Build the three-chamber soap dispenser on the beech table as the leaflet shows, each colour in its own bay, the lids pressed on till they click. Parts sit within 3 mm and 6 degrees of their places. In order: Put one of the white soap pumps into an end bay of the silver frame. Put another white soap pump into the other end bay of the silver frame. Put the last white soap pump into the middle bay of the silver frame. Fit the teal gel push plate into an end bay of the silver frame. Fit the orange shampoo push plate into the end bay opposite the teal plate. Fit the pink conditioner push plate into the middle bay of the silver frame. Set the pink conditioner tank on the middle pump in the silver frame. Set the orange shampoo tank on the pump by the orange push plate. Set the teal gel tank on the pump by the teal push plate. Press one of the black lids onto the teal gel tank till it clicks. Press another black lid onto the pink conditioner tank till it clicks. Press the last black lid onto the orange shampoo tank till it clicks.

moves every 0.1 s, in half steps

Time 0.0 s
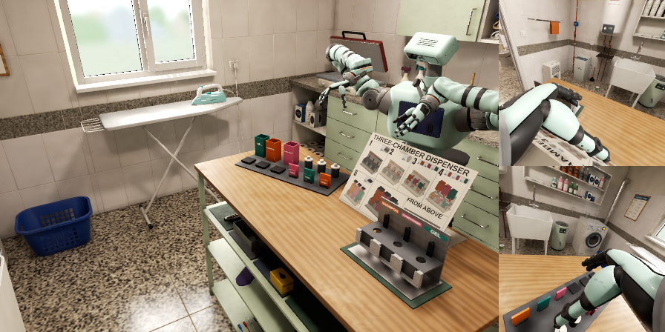C525 R588603620480588457403489522081t513490603i518589604m503590605e607562707 L627603544428564525527492596081t513510603i518411604m503411605e714582503

R502498501 L502498501
B499498496
R502496501 B495493485
B491486471
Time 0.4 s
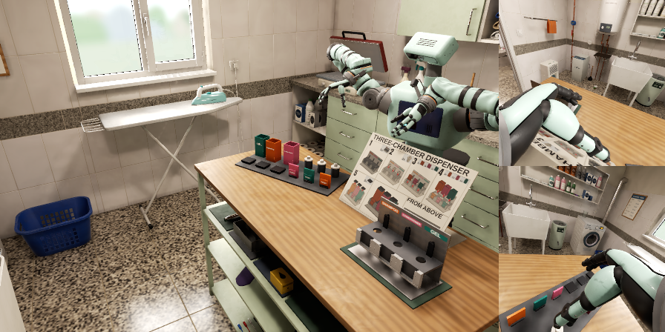C525 R587603624479588458404489525081t513490603i518589604m503590605e609562710 L624604548429564528530492595081t513510603i518411604m503411605e711582504

B486479458
B482474447
B479470437
B477467431
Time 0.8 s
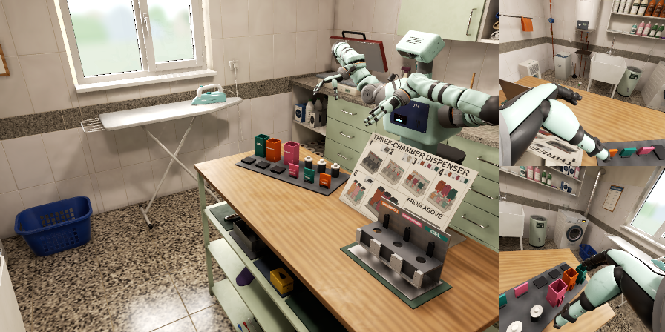C525 R587603659472588462410489541081t513490603i518589604m503590605e621563737 L610603578435565540546492589081t513510603i518411604m503411605e690582517

L504496499 B476466429
B476466430
B477468433
B479471439
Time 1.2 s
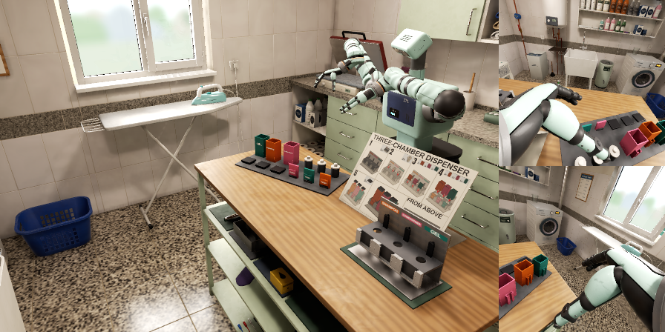C525 R595603700465588468420490559081t513490603i518589604m503590605e645563768 L600603615444565552563492577081t513510603i518411604m503411605e666582538

B483476449
B487481461
B492488475
B496495489
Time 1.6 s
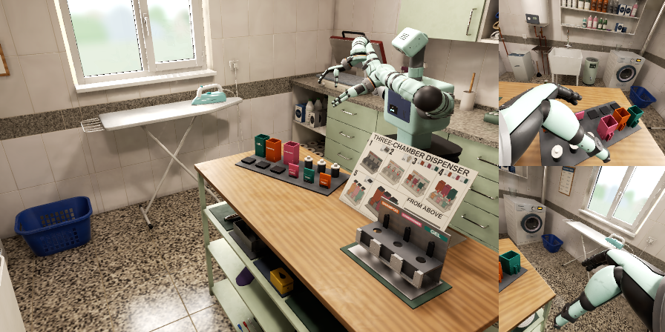C525 R603603719462588472427489567081t513490603i518589604m503590605e662562783 L599603635450565558571493570081t513510603i518411604m503411605e654583553

hold
hold
hold
hold
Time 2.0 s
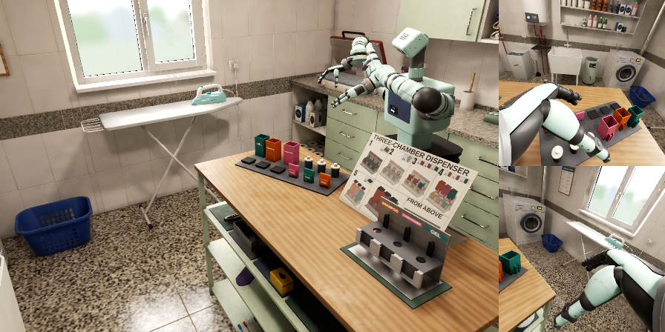C525 R602603718462588473427489567081t513490603i518589604m503590605e663562784 L598603633450564558571492570081t513510603i518411604m503411605e654583554

hold
hold
hold
hold
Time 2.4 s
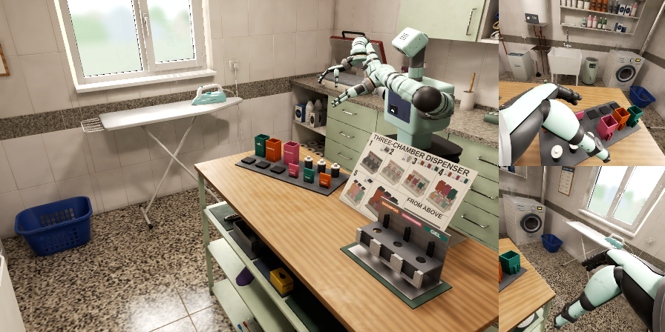C525 R603603718462588472427489567081t513490603i518589604m503590605e663562784 L599603634450564558571492570081t513510603i518411604m503411605e654582554

hold
hold
B501496500
B502489500
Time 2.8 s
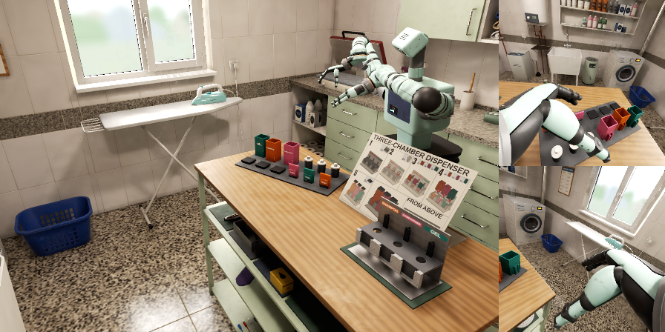C525 R602603718462588473427489567081t513490603i518589604m503590605e663562785 L599603634450564558571492570081t513510603i518411604m503411605e654582554

B504480500
B506472501
B507464501
B508457501
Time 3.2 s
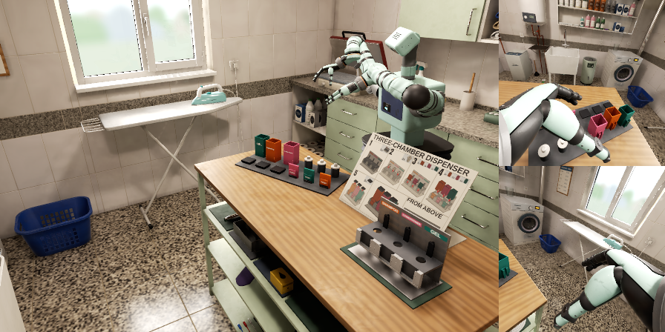C525 R597603732462588473427489567081t513490603i518589604m503590605e658563796 L593603647450564558571492570081t513510603i518411604m503411605e649582566

B510451501
B512445501
B512440502
B513436502
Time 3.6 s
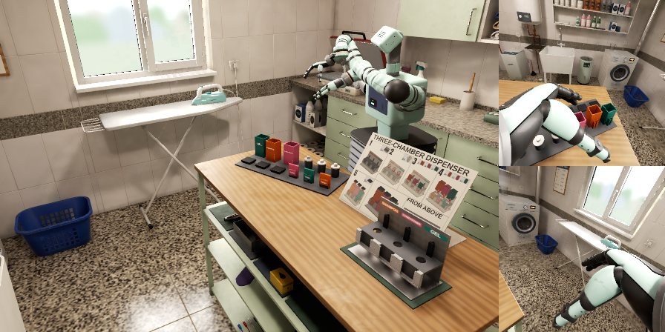C525 R588603751462588472426489567081t513490603i518589604m503590605e648562818 L585603666450564558571492570081t513510603i518411604m503411605e640582588

B513434501
B513433501
B514433502
B514433502
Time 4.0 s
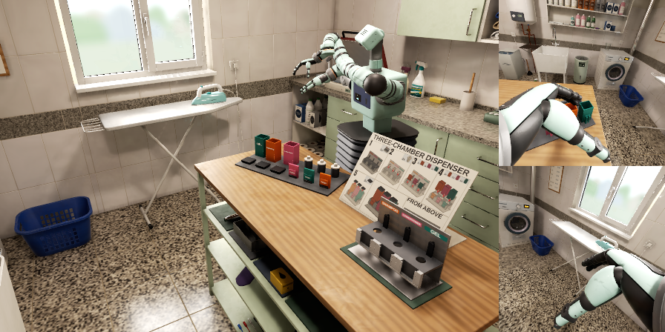C525 R574603783462588472426489566081t513490603i518589604m503590605e635562846 L572603698449564557570492571081t513510603i518411604m503411605e629582615

B513436502
B512439501
B512443501
B511448501
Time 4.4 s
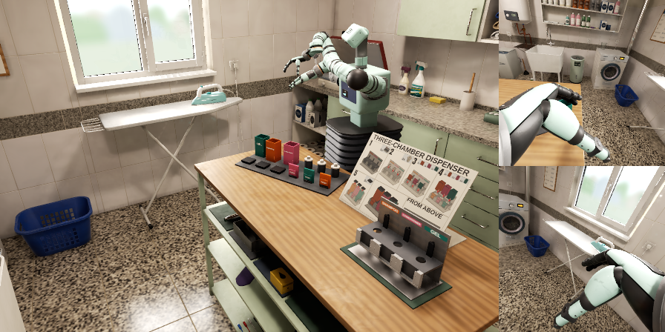C525 R563603808462588472426489566081t513490603i518589604m503590605e624562871 L561603723449565557570492571081t513510603i518411604m503411605e618582641

B509453501
B508461501
B507468501
B505476501
